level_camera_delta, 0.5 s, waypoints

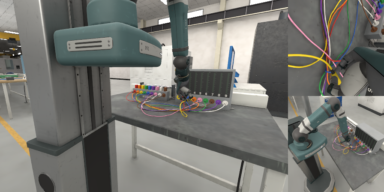R 265 185 760, 58 79 -20, -30 43 85, 2, tips 18 34 106, 19 57 108, 6 45 62. Base. Camera 260, 0 20 98, 100 0 0

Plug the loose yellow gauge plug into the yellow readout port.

R454499579486462499498t501507496i501493496m500500500 B500500500
